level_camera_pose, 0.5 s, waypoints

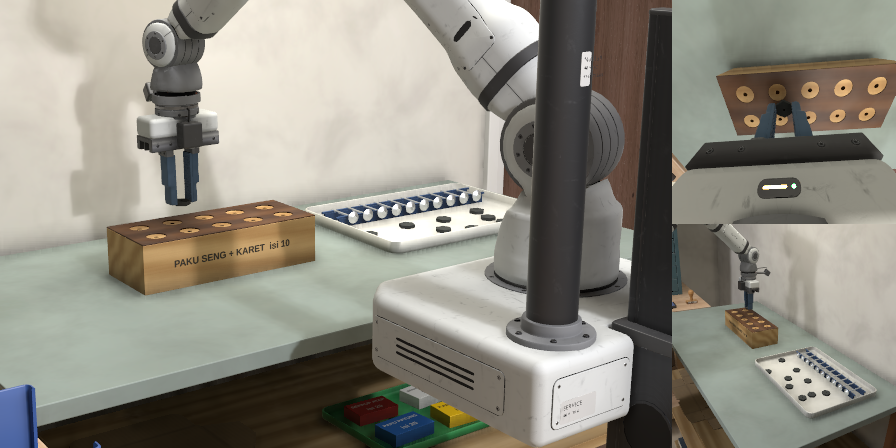R -229 389 1612, 1 100 0, 80 -1 60, 22. Base. Camera 506, 0 26 97, 100 0 0
R443597653501600500580499560022 B500500500

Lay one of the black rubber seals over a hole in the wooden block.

R428598646500600500581500559017
